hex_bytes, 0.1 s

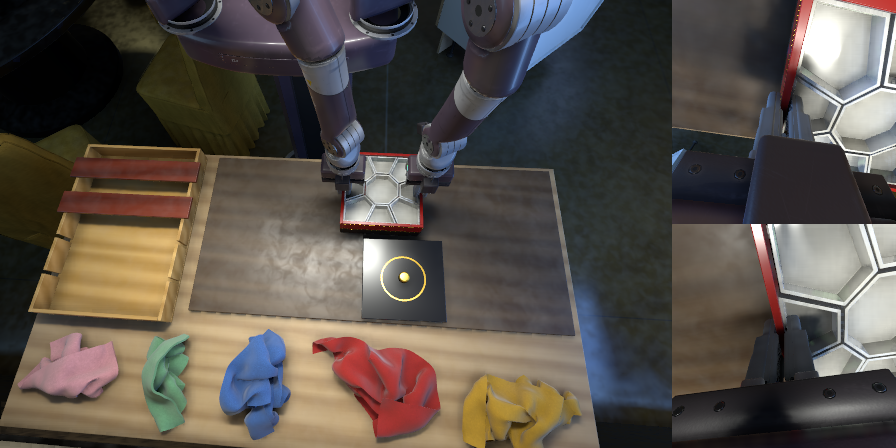R -5 768 374, 0 100 1, 100 0 -7, 9. L 180 767 362, 0 100 -1, -100 0 7, 9. Base. Camera 1645, -3 94 34, 100 3 0

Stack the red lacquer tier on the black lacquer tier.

800800800800800800FF2800800800800800800FFF800800800
